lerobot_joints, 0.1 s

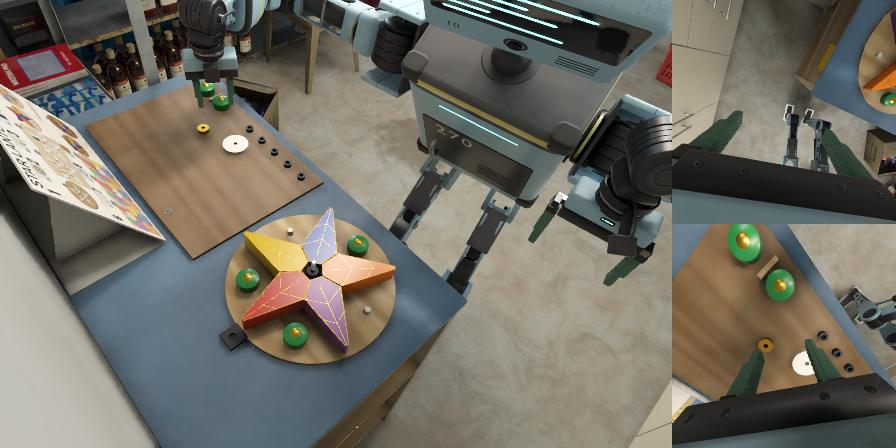R joints 133 99 -88 111 -87 102 -37, 357 -546 90, 0 1 -100, -77 64 0, 58. L joints 156 57 -88 122 -58 105 -111, 376 252 238, 0 0 -100, 0 -100 0, 110. Torso joints 324. Base. Camera 934 151 784, -53 -30 -79, -59 80 9
{"right_j1.pos": 132.8, "right_j2.pos": 98.7, "right_j3.pos": -88.1, "right_j4.pos": 111.3, "right_j5.pos": -86.7, "right_j6.pos": 101.5, "right_j7.pos": -37.2, "right_grip.pos": 53, "left_j1.pos": 156.2, "left_j2.pos": 57.3, "left_j3.pos": -88.4, "left_j4.pos": 121.7, "left_j5.pos": -58.0, "left_j6.pos": 105.0, "left_j7.pos": -110.9, "left_grip.pos": 100, "t1.pos": 323.9, "forward.pos": 0.0, "left.pos": 0.0, "turn_left.pos": 0.0}

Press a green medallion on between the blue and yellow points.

{"right_j1.pos": 135.6, "right_j2.pos": 104.8, "right_j3.pos": -89.7, "right_j4.pos": 106.6, "right_j5.pos": -89.1, "right_j6.pos": 103.4, "right_j7.pos": -51.2, "right_grip.pos": 53, "left_j1.pos": 155.5, "left_j2.pos": 57.4, "left_j3.pos": -88.2, "left_j4.pos": 122.0, "left_j5.pos": -58.4, "left_j6.pos": 104.8, "left_j7.pos": -110.9, "left_grip.pos": 100, "t1.pos": 327.1, "forward.pos": -0.1, "left.pos": -0.2, "turn_left.pos": 0.0}
